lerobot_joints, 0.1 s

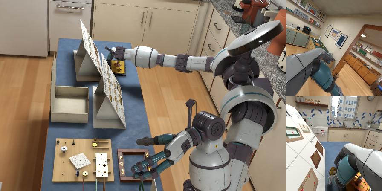R joints 45 51 -28 57 6 -62 112, 752 -839 44, 47 -19 -86, -14 -98 14, 30, tips 21 23 154, 21 93 155, 9 55 93. L joints 29 52 42 135 25 -104 91, 470 636 609, 90 3 -44, -2 -99 -11, 119, tips 21 14 152, 30 -130 154, 6 -130 154. Torso joints 551. Base. Camera 520 1418 1396, -3 -81 -58, -99 -7 15
{"right_j1.pos": 45.5, "right_j2.pos": 51.4, "right_j3.pos": -27.8, "right_j4.pos": 57.4, "right_j5.pos": 6.3, "right_j6.pos": -61.6, "right_j7.pos": 112.4, "right_grip.pos": 25, "right_thumb_x.pos": 21.2, "right_thumb_y.pos": 23.2, "right_thumb_z.pos": 153.7, "right_index_x.pos": 21.4, "right_index_y.pos": 93.2, "right_index_z.pos": 155.1, "right_middle_x.pos": 8.8, "right_middle_y.pos": 54.6, "right_middle_z.pos": 92.6, "left_j1.pos": 28.8, "left_j2.pos": 52.1, "left_j3.pos": 41.8, "left_j4.pos": 135.0, "left_j5.pos": 24.9, "left_j6.pos": -104.2, "left_j7.pos": 90.7, "left_grip.pos": 100, "left_thumb_x.pos": 21.4, "left_thumb_y.pos": 13.5, "left_thumb_z.pos": 151.9, "left_index_x.pos": 29.9, "left_index_y.pos": -129.6, "left_index_z.pos": 153.6, "left_middle_x.pos": 5.7, "left_middle_y.pos": -130.1, "left_middle_z.pos": 154.5, "t1.pos": 551.3, "forward.pos": 0.0, "left.pos": 0.0, "turn_left.pos": 0.0}

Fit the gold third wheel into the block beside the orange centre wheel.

{"right_j1.pos": 45.6, "right_j2.pos": 51.1, "right_j3.pos": -28.1, "right_j4.pos": 56.6, "right_j5.pos": 6.1, "right_j6.pos": -61.0, "right_j7.pos": 111.7, "right_grip.pos": 26, "right_thumb_x.pos": 21.4, "right_thumb_y.pos": 23.2, "right_thumb_z.pos": 153.7, "right_index_x.pos": 21.2, "right_index_y.pos": 92.6, "right_index_z.pos": 155.1, "right_middle_x.pos": 8.8, "right_middle_y.pos": 54.5, "right_middle_z.pos": 92.7, "left_j1.pos": 28.8, "left_j2.pos": 52.1, "left_j3.pos": 41.8, "left_j4.pos": 135.0, "left_j5.pos": 24.9, "left_j6.pos": -104.2, "left_j7.pos": 90.7, "left_grip.pos": 100, "left_thumb_x.pos": 21.3, "left_thumb_y.pos": 13.5, "left_thumb_z.pos": 151.9, "left_index_x.pos": 29.9, "left_index_y.pos": -129.5, "left_index_z.pos": 153.6, "left_middle_x.pos": 5.7, "left_middle_y.pos": -130.0, "left_middle_z.pos": 154.5, "t1.pos": 551.3, "forward.pos": 0.0, "left.pos": 0.0, "turn_left.pos": 0.0}
